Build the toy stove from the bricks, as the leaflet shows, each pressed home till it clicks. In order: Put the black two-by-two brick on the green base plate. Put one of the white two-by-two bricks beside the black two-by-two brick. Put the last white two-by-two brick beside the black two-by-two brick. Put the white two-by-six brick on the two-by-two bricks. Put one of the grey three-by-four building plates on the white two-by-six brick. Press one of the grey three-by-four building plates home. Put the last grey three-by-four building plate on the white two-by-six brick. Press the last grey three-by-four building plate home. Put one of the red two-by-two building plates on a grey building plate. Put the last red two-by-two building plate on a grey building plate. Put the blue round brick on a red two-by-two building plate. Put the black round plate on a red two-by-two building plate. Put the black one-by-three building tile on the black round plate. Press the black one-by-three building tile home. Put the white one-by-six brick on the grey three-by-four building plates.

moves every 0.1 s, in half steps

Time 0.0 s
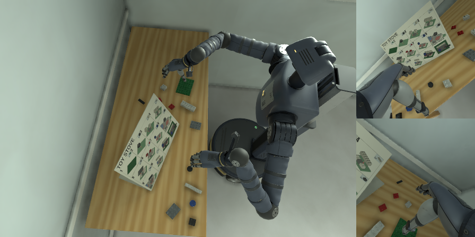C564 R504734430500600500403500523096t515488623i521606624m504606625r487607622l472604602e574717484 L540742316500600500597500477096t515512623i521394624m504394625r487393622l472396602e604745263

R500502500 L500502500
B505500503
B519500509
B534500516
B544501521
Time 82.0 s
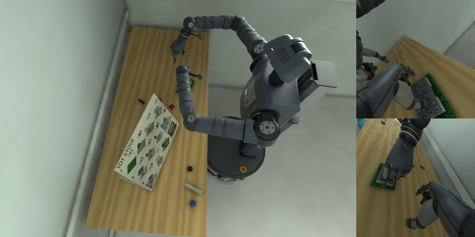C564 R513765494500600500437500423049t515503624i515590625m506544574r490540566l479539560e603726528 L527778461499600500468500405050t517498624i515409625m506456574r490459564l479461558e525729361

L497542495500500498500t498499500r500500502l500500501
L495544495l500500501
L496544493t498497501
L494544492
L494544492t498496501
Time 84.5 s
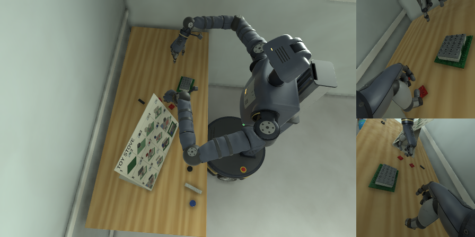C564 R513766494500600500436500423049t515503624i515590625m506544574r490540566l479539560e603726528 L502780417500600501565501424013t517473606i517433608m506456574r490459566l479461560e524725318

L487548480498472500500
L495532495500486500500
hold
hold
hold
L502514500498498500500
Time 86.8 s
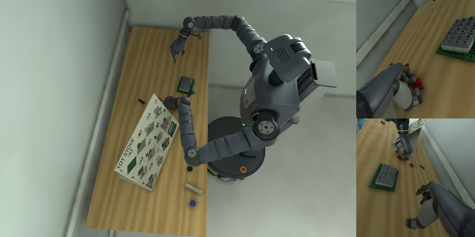C564 R513766495500600500437500423049t515503624i515590625m506544574r490540566l479539560e603726528 L501791416500600500572500431008t517470607i518438608m506456571r490459563l479461557e526733318

L500494500500502500500t501493497m500500497r500500497
L501478502500510500500m500500497r500500497l500500498
L504464507502518500500m500500497r500500497l500500498
L515458522502532500500
L526458542500544500500m500500497r500499498l500499498
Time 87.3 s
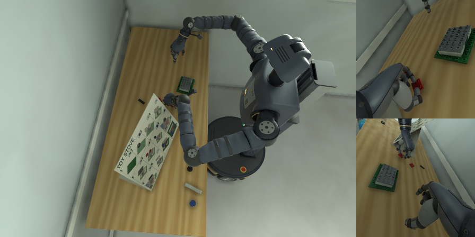C564 R513766494500600500437500423049t515503624i515590625m506544574r490540566l479539560e603726528 L502784418500600500562500421007t518469607i518438608m506456566r490460558l479461553e525728318

L539462566500548500500e482462547
L551470583500548500500
L557478591500548500500t500494497m500499498r499499499l500499499
L559482591500548500500
L557488591500548500500
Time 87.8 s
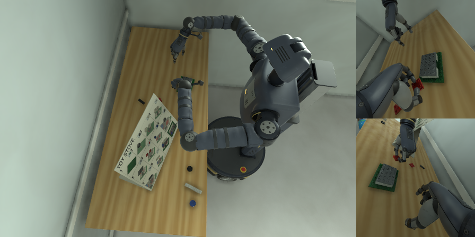C564 R513766495500600500436500423049t515503624i515590625m506544574r490540566l479539560e603726528 L516776439500600499521500402008t518469607i518438608m506455563r490458557l478459551e521723336

L555492590500548500500r500499499l500499499
L552496586500550500500
L547502574502548500500
L537514557502540499500
L526524537502530499500e514514549
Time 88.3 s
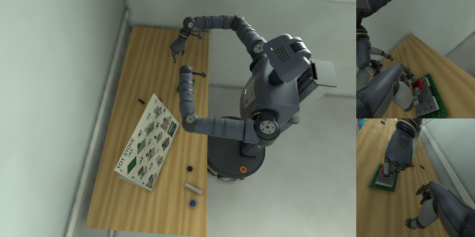C564 R513766495500600500437500423049t515503624i515590625m506544574r490540566l479539560e603726528 L528775459500600500481500402008t518469607i518438608m506455562r490457556l478458551e524726358

L512530519502518500500
L504530507
L501518502
hold
hold
hold
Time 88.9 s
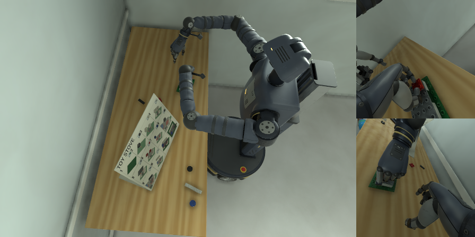C564 R513766495500600500437500423049t515503624i515590625m506544574r490540566l479539560e603726528 L530780463500600500470500405008t518469607i518438608m506455562r490457556l478458551e526728362

L500506500500502500500
L498508500500504500500
L500510500
L500510500
L500508500
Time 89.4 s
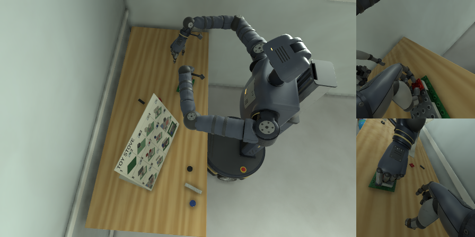C564 R513766494500600500437500423049t515503624i515590625m506544574r490540566l479539560e603726528 L530782463500600500468500405008t518469607i518438608m506455562r490457556l478458551e526729363

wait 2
L500504500
L500502500
L498502500500502500500
hold
L498504500
L500506500
L500510500
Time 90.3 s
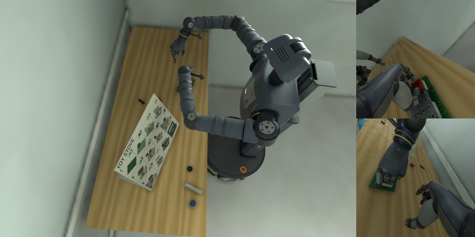C564 R513766494500600500437500423049t515503624i515590625m506544574r490540566l479539560e603726528 L530782463500600500467500406008t518469607i518438608m506455562r490457556l478458551e526730363

L500516500
L500518500
L500522500
L498522500
L500522500
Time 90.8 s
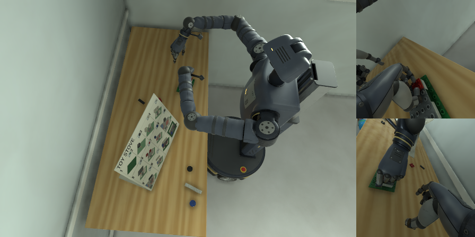C564 R513766494500600500437500423049t515503624i515590625m506544574r490540566l479539560e603726528 L530783463500600501467501405008t518469606i518438608m506455562r490457556l478458551e526731363

L500522500498500501500
hold
hold
L500516500t500497499i501504499
L500510500t500499500i500501500
L500506500t500502500i500499500
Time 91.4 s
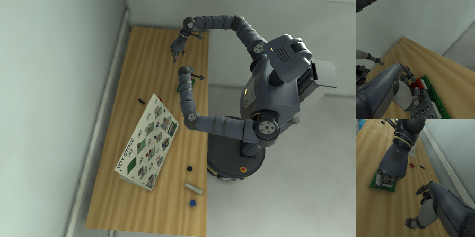C564 R513766494500600500437500423049t515503624i515590625m506544574r490540566l479539560e603726528 L530783463500600500467500406008t518469606i518438607m506455562r490457556l478458551e526731363

L500502500t500504501i500497500
L500496500i500496500
L500488498500498500500t499502500
L500480498500488500500i499498500m500501503r500501502l500501502
L497472497500476500500m500501506r500501504l500501503
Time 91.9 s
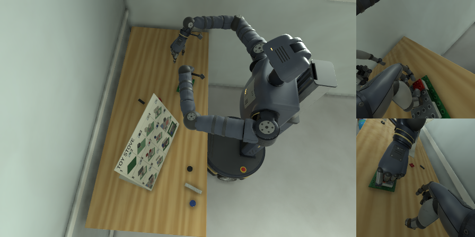C564 R513766495500600500436500423049t515503624i515590625m506544574r490540566l479539560e603726528 L530780463500600500471500404014t517473606i518434607m506455563r490458556l478459551e526729362

L489462493500458500500m500500507r500503505l501502506e484454475
L481458487500442500500m500500506r500501506l500500504e482444473
L467464475500436500500m500500505l500500502e484452465
L454474463500434500500m500501504r500499503l500500502e487464462
L444488459500434498500r500500502e490476465
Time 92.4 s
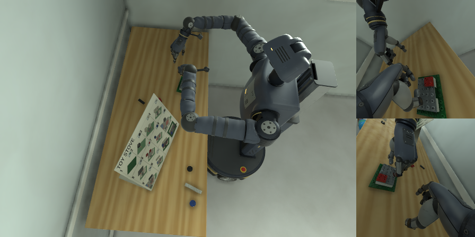C564 R513766495500600500436500423049t515503624i515590625m506544574r490540566l479539560e603726528 L523771458499600500521500402013t517473606i517433607m506456573r490459564l478460557e522718354

L442494459500434498500r500500502e493484469
L442500459500436500500l501500501e496492476
L442504459500436500500r500500501l501500501e497492487
L441508456498434500500
L443508457498434500500l500501501
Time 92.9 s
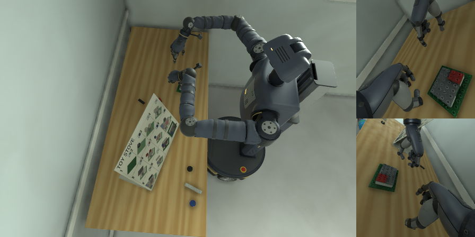C564 R513766495500600500437500423049t515503624i515590625m506544574r490540566l479539560e603726528 L507770446500600500573500432013t517473606i517433607m506457574r490459566l479460559e521716348

L442510459500436500500
L442512459500436500500
L444514459498434500500e502498517
L444516461498434500500
L444522461500436502500
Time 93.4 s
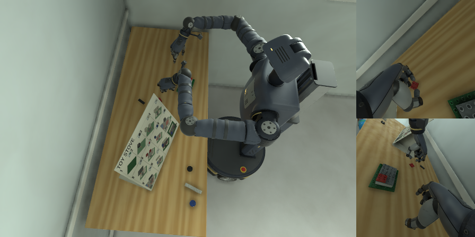C564 R513766494500600500437500423049t515503624i515590625m506544574r490540566l479539560e603726528 L491773435501600500599499487013t517473606i517433607m506457574r490460566l478461559e521718351

L448530462500436502500
L457536466498436500500
L467542475498438500500e513518545
L481542487500450500500
L491538494500464502500
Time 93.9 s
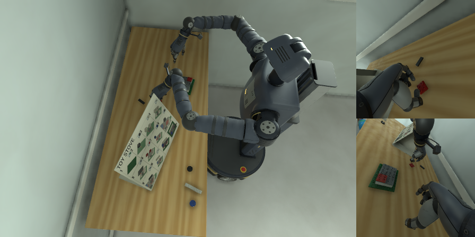C564 R513766495500600500437500423049t515503624i515590625m506544574r490540566l479539560e603726528 L481782428501600500591499541013t517473606i517433607m506457574r490460566l478461559e524724360

L499524498500480502500
hold
hold
L500514498
L500528498
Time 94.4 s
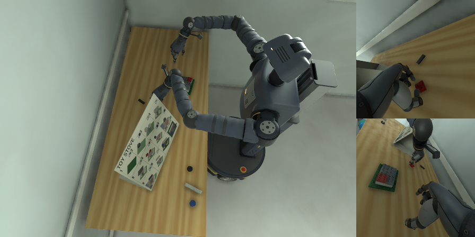C564 R513766495500600500437500423049t515503624i515590625m506544574r490540566l479539560e603726528 L481786427500600500587500549013t517473606i517433607m506457574r490460566l478461559e525726363

L500532498
L500526500
L500516500
hold
hold
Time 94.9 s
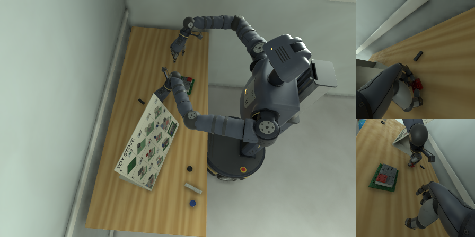C564 R513766495500600500437500423049t515503624i515590625m506544574r490540566l479539560e603726528 L481791427500600500587500549013t517473606i517433607m506457574r490460566l478461559e526729363

hold
Lt500495500i500504500
hold
Li500504500
Li500504500
Lt500503500i500501500
Lt501500499i501502499r500500499l501500499
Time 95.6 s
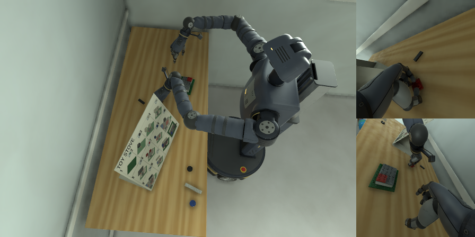C564 R513766495500600500437500423049t515503624i515590625m506544574r490540566l479539560e603726528 L481791427500600500587500549008t517470607i518437608m506457574r490460566l478461559e526729363

Lt501497498i501504498m500500497r500500497l501500497
Lt501494498i501506498
Lt500496499i500504499m500500497r500500497l501500497
Lt500498499i500503499m500500497r500500497
L500500500m500500497r500500497l500499498
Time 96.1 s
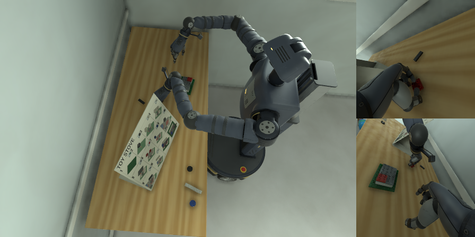C564 R513766495500600500437500423049t515503624i515590625m506544574r490540566l479539560e603726528 L481791427500600500587500549007t518470607i518438608m506457570r490460562l479461556e526729363

L500496500m500500497
L500486500500502500500m500499498r500499498
L502474500500508500500
L511462505500518500500
L524452510498530500500e485462471
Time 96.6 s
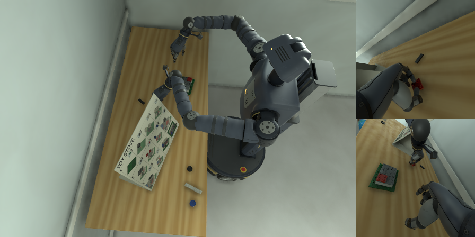C564 R513766495500600500437500423049t515503624i515590625m506544574r490540566l479539560e603726528 L482785428500600500590500543008t518469606i518438608m506456567r490459560l479460554e525726360

L546454520498536500500e487466478
L569462530500536498500e492474483
L585472538500536498500e497480497
L591480540500536500500i501504498l500499499e499486504
L592488542500536500500i501503499r499499499e501490511
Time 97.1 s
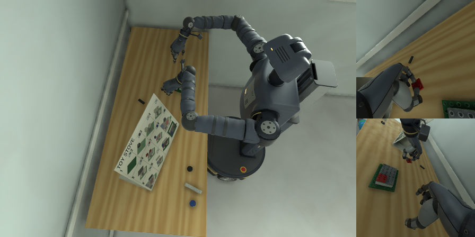C564 R513766495500600500437500423049t515503624i515590625m506544574r490540566l479539560e603726528 L500775436500600500599500511008t518469606i518438608m506456567r490459559l479460554e523720358

L592492542500536498500i501504498e503490519
L589498539500536498500m500500499e507506522
L582504535500536500500t499498498l500500499e509528515
L565512529500532500500t499497498m500500498r500499499e509530513
L546522520500526498500e507524506
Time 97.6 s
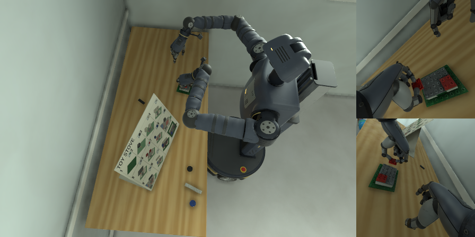C564 R513766495500600500437500423049t515503624i515590625m506544574r490540566l479539560e603726528 L523775446500600500598500478008t518469606i518438608m506456565r490458558l478459553e525724362

L526530511500518498500r500500499e506530500
L511532505500508500500e507532498
L504524501e505524497
hold
hold
